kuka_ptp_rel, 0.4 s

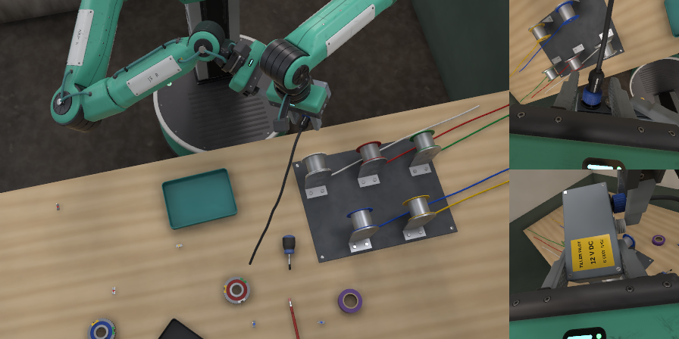R joints 70 28 -56 125 47 -64 -139, 550 52 419, 58 73 -36, 77 -63 -5, 60. L joints 121 14 -104 79 -74 99 20, 637 65 440, 14 25 -96, -62 -74 -28, 41. Torso joints 665. Base. Camera 1112 -187 1519, -34 10 -93, 25 97 2

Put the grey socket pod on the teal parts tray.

R: GRIP(49.7)
L: PTP_REL {A1 -0.54, A2 0.25, A3 0.62, A4 -0.79, A5 1.16, A6 0.18, A7 -0.61}
L: GRIP(20.5)
